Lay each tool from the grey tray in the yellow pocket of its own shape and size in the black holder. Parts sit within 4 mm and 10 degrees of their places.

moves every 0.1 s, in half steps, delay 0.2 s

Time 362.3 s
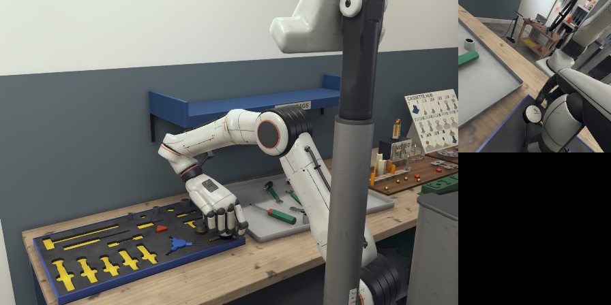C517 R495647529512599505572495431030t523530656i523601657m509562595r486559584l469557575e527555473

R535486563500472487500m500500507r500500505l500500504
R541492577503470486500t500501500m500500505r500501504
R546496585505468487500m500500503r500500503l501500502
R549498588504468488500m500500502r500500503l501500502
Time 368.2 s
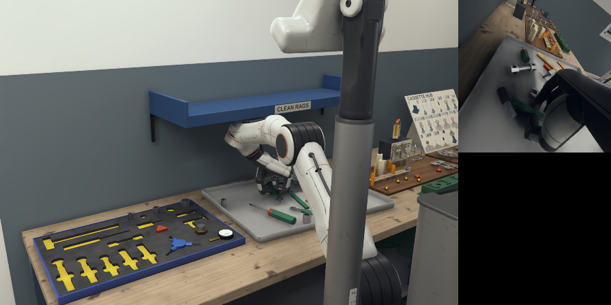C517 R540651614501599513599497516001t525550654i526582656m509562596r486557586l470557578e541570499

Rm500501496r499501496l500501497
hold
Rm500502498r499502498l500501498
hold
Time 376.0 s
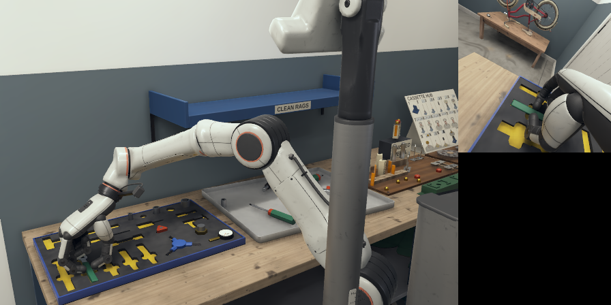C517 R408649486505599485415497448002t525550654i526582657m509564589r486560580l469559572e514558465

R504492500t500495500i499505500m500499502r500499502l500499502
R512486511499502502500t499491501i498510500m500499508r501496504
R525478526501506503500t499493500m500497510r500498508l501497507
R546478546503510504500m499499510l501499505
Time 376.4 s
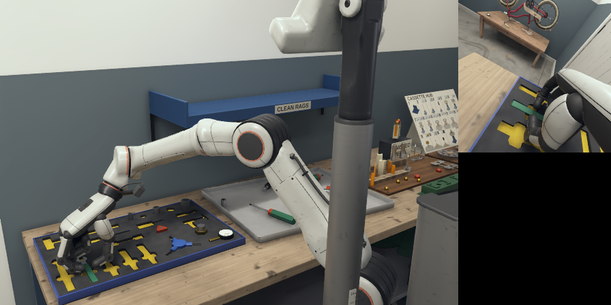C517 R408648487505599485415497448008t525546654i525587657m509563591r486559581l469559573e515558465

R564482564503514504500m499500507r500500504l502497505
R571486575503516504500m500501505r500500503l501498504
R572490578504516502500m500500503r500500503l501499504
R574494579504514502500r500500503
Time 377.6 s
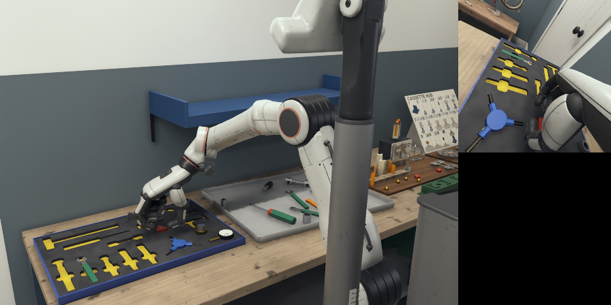C517 R447643531494600492403493477017t524540654i524594657m509561605r486557594l470556585e539548470

R573498576505516503500
R573498576506516501500
R571498577506516501500
R572498578506516501500
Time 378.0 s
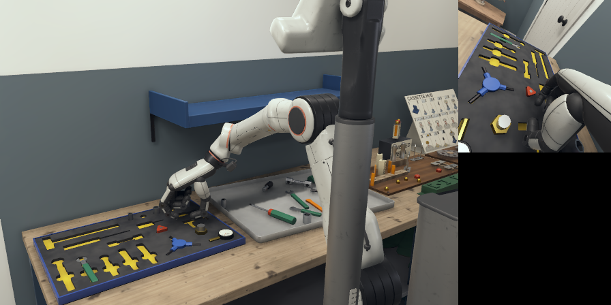C517 R465643551491600497401491489017t524540654i524594657m509561605r486557594l470556585e544548473

R572498578504516500500
R572498578504516500500
R571498577507516499500
R571500575507516499500
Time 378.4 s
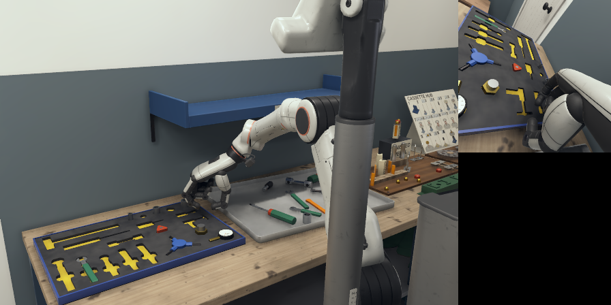C517 R480643569490599501401490501017t524540654i524594657m509561605r486557594l470556585e549550478

R572498578506516501500
R571498577506516501500
R572498578507516499500
R570500574507516499500
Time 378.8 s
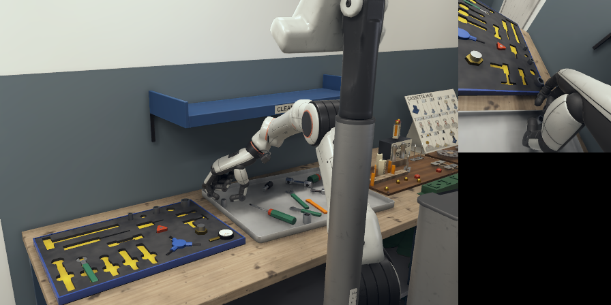C517 R496643586489599506401489513017t524540654i524594657m509561605r486557594l470556585e554553485

R569500576507516499500
R570500579509516500500
R570500579509518500500
R571500577507518499500
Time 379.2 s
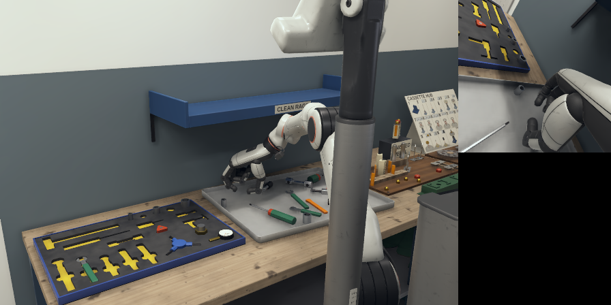C517 R511643603490599511404488524017t524540654i524594657m509561605r486557594l470556585e558559492

R569500576507516499500
R566502577507516499500
R561504574507516499500
R546506560505512498500
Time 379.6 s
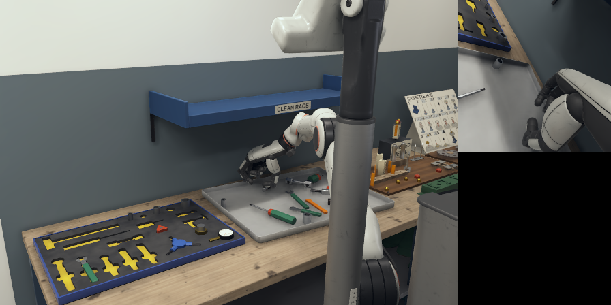C517 R526644621492598516407487535017t524540654i524594657m509561605r486557594l470556585e563567501

R533506544504508497500
R516504526
R505502512503502499500
hold
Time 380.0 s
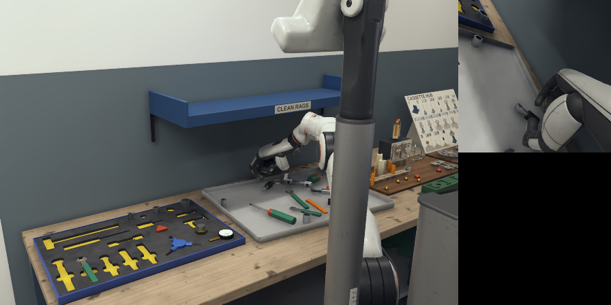C517 R536646633494598518410487542017t524540654i524594657m509561605r486557594l470556585e567578509

R498498499
hold
hold
hold
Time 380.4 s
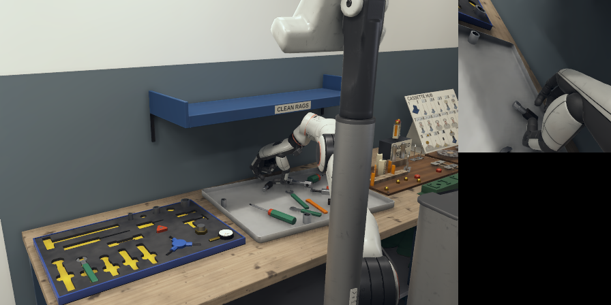C517 R536646634494598518410487543017t524540654i524594657m509561605r486557594l470556585e567579510

hold
R499498497
R497498496
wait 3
R499512497497504496500
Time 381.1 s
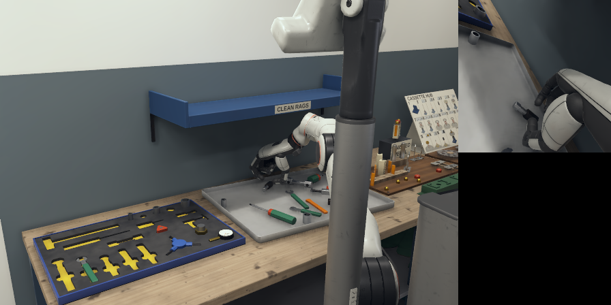C517 R536646634494598519410487542017t524540654i524594657m509561605r486557594l470556585e567579510

R498526499497506494500
R498526499497504494500
R501516498498502495500
hold
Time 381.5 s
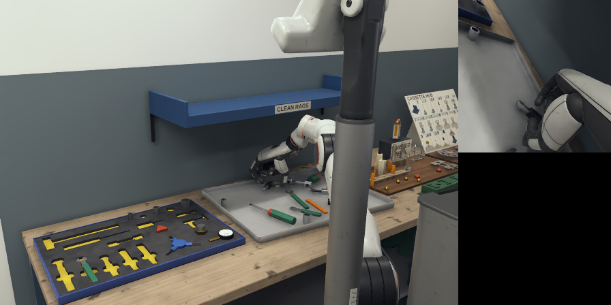C517 R536650634498599517411490545017t524540654i524594657m509561605r486557594l470556585e566579510

hold
hold
Rt501505501i501495500
hold
Rt500504500i500495500
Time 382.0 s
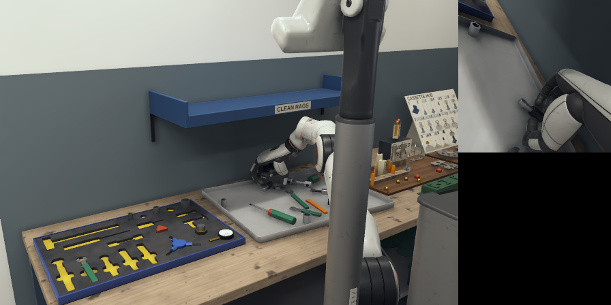C517 R536651634499599516411492546017t524540654i524594657m509561605r486557594l470556585e566580510

Ri500495500
Rt500501500i501494500
Rt500502500i501494500
Rt500499500i500499499
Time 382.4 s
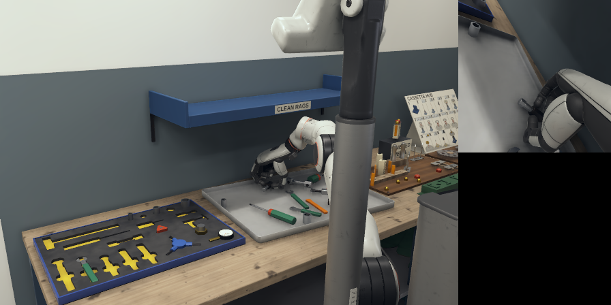C517 R536651634499599516411492546009t524545655i525588657m509561605r486557594l470556585e566580510

Rt500502499i500497498m500500499r500500499l500500499
Rt501505497i501494496m500500496r500500496l501500496
Rt501508496i501492496m500500495
R499494497i501493497m500500495r500500496l501501496
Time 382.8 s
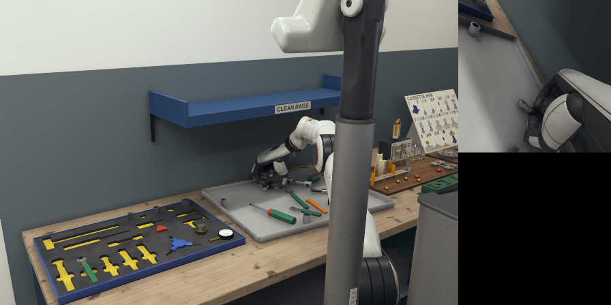C517 R536651634499599516411492546007t524545655i525585657m509561605r486557594l470556585e566580510

R499486497t500508497i501492497m500500495r500500496l501501496
R498480499m500500496r500500496
R500478500t501508498m500500496r500501496l500501497
R501482498m500500496r500501496l500501497
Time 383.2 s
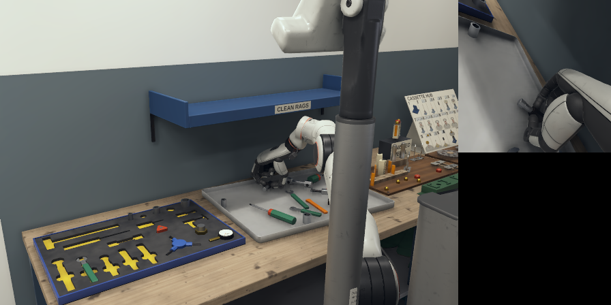C517 R536651634499599516411492546005t525546654i525584656m509562599r486557589l470557580e566579510

Rm500500496r500501496l500501497
R499494497m500501496r499501496l500501497
hold
Rm500502498r499502498l500501498
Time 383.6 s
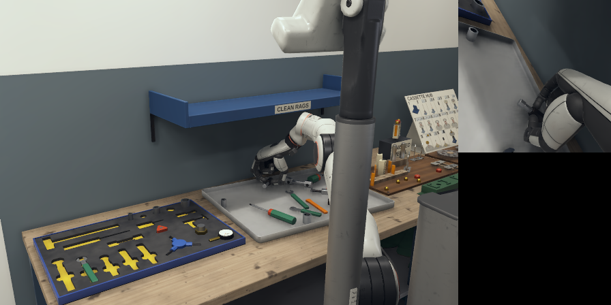C517 R536648634499599516411492546005t524546654i525584656m509562593r486558583l470558575e566579510

hold
hold
R502492479501498503500t501508497r500502499
R501486455503496504500
R498482429504492502500
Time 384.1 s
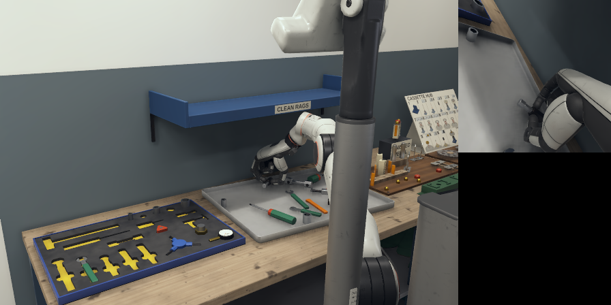C517 R536647634499599516411492546006t524546654i525584656m509564589r486560580l469559572e566579510

R494486411502488501500
R493488400499484502500
R491490396497484501500
R490492393496482500500
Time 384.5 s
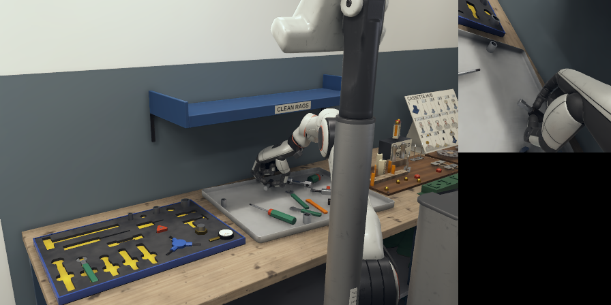C517 R535645621497598519409489540006t524546654i525584656m509564589r486561579l469559572e566565499

R491490396495482497500
R491490396495482497500
R490492398496484500500
R491494396496484500500
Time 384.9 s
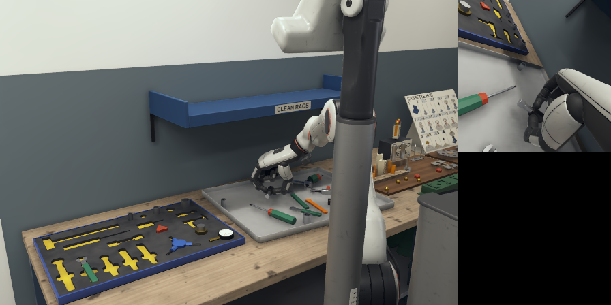C517 R533644601494598518405489530006t524546654i525584656m509564589r486561579l469559572e566552483

R491496396494482499500
R491498396494482499500
R490502398496482500500
R492510402496482500500
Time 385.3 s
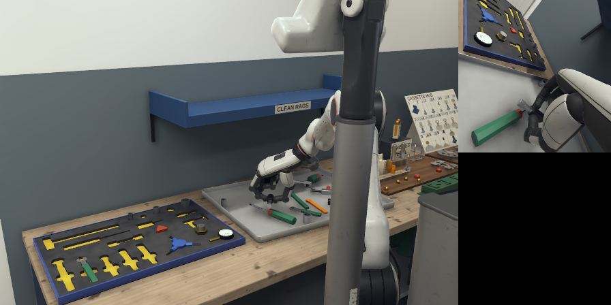C517 R531642576493598517402490517006t524546654i525584656m509564589r486561579l469559572e565544468

R493518409494484499500
R495524432494488499500
R497526453496492500500
R499522477
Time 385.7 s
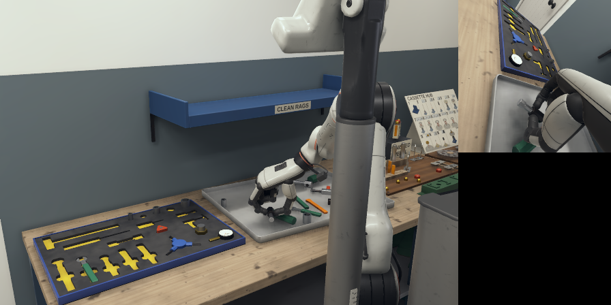C517 R529645555492598515401491505006t524546654i525584656m509564589r486561579l469559572e564539455

R499514493497498501500
R501510498
R503508499
R501506498
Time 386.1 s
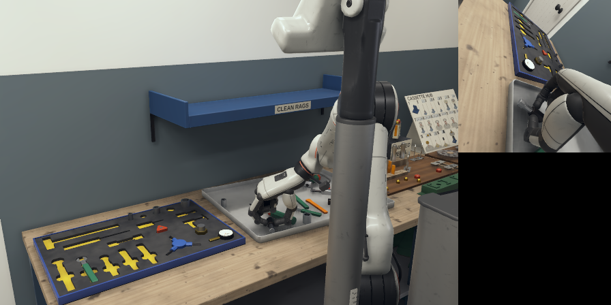C517 R528649548491599514400491502006t524546654i525584656m509564589r486561579l469559572e564539454

hold
hold
hold
hold
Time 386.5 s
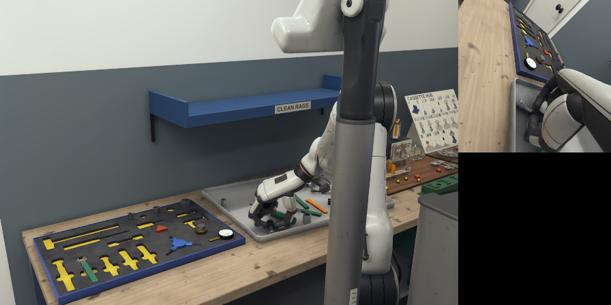C517 R529651548491599513400490502006t524546654i525584656m509564589r486561579l469559572e564539455

R502498501
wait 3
R501500498t501504498i501496498
Rt499500500i500499500
Rt500499500i500501500
R502498501498500499500t500498500i500502500
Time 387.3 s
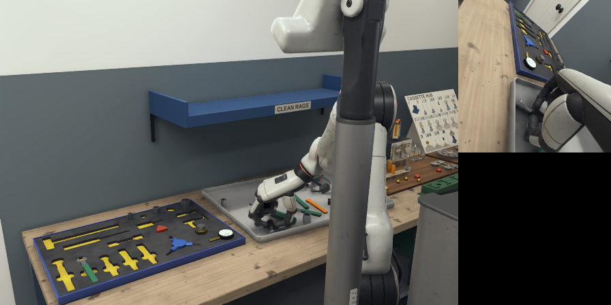C517 R529651549491599513400491502007t525546654i525584657m509564589r486561579l469559572e564539455

R500498500
R501494498500500500500t500497500i500502500
R502486496502504501500t500494500i499508500m500499506r500498505l501498504
R504478497500510500500t500495500m500499508l500498504
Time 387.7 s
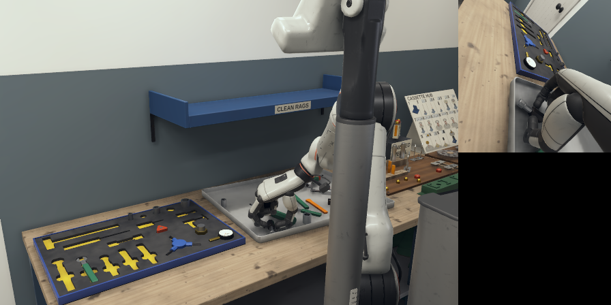C517 R529651549491599512400491502010t524544655i525586657m509564589r486561579l469559572e564539456

R504472497501520498500t500498500m500500508r500496506l501497508
R504470497501530498500m500500508r500498507l500499505
R502470496499538497500m500499507r500499506l500500504
R500476496499542497500m500499505r500501505l501500502
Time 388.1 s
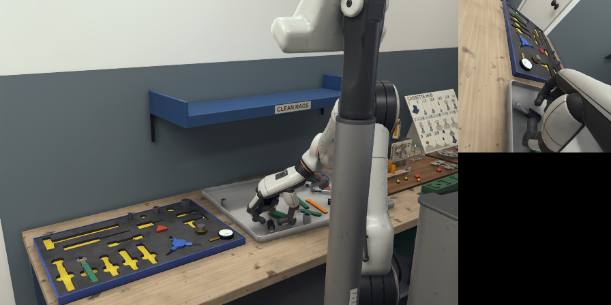C517 R529647549493599513401491510019t524538654i524594657m509563597r486558585l469557577e564538450

R500482496501542498500r500500503l501500502
R500486496501544498500m500500502r500500503l501500502
R499488497500544496500m500500501l500500502
R499488497500542496500l500499502
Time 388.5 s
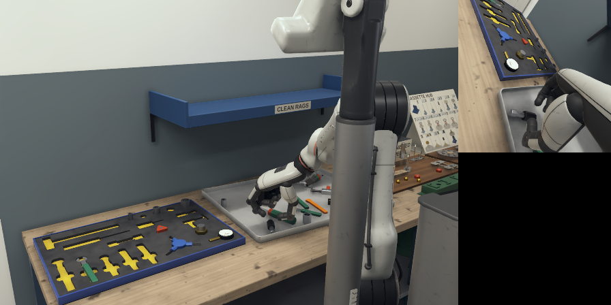C517 R530642548498599514408493539018t524539654i524594657m509562604r486557592l470556582e564537438

R499490497499542497500
R499492497501542498500
R499492497501538498500l501500500
R499494497499534497500
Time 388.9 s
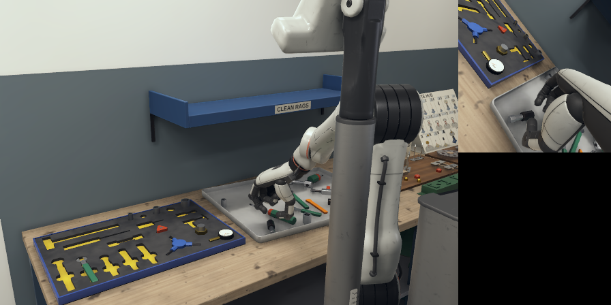C517 R530640547505599511426496567018t524539654i524594657m509562605r486557594l469555584e564537427

R498494499499532497500
R498496499501532498500
R498496499501532498500
R499496497500532500500
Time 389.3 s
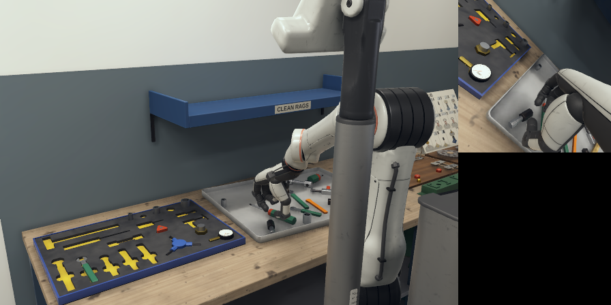C517 R530639547509599508447498585018t524539654i524594657m509562605r486557594l470555584e566538422

R500498500500532500500
R500500500501532498500
R500500500499536497500
R500500500499542497500
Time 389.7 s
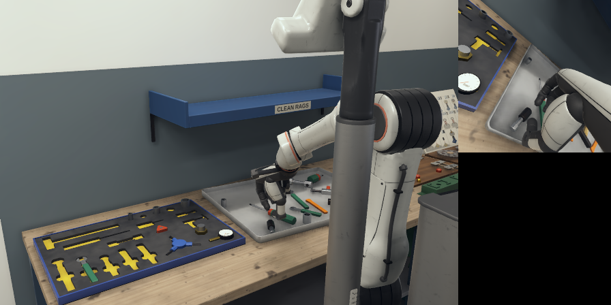C517 R530639547511599506469497595018t524539654i524594657m509562605r486557594l470555584e568538421

R500500500501544498500
R500500500501544498500
R500500500501546498500
R500502500499544497500
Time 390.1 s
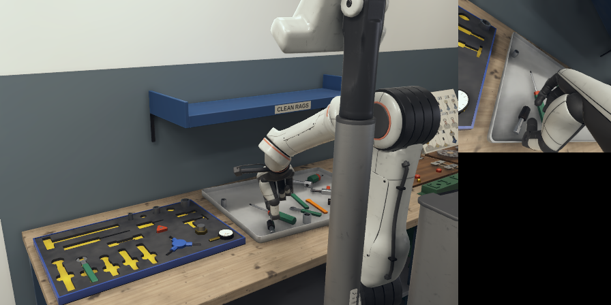C517 R530639546513599503494498600018t524539654i524594657m509562605r486557594l470555584e568537424

R500502500498544499500
R502504501498544499500
R501504498498544499500
R501504498499544497500
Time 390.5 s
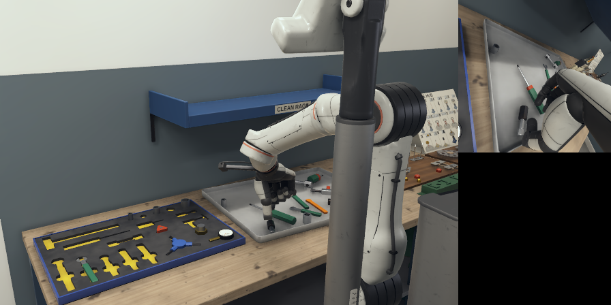C517 R530639546514599499531497595018t524539654i524594657m509562605r486557594l470555584e565537431

R501502498499544497500
R500504500496544498500
R500504500496544500500
R501504498497544501500
